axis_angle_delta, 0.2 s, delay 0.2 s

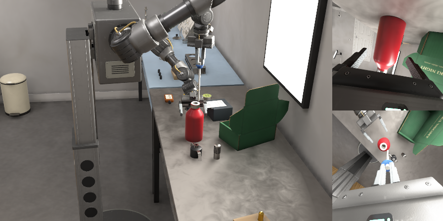R 413 -67 407, 0 -1 -100, 86 -51 1, 12. L 421 25 106, -17 -95 -26, 98 -18 0, 110. Base. Camera -110 -1783 1026, 19 88 -43, 98 -21 1

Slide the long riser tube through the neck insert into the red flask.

right position: -0.7 3.0 -1.3; rotation: 0.13 0.15 0.98 2.5; gripper: 0.0
left position: 0.0 0.0 0.0
base: 0.0 0.0 0.0
